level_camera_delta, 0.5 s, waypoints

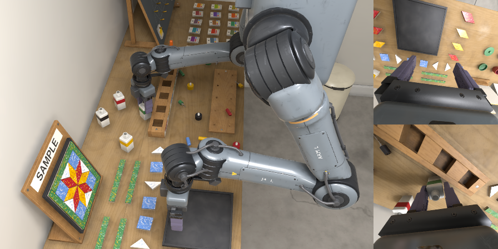R -159 1060 1055, -1 100 0, 61 0 -79, 41. L -16 910 519, 0 100 0, -11 0 -99, 94. Base. Camera 1119, 0 74 67, 100 0 0

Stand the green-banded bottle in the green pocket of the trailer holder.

R501485500500499500460 B500500500
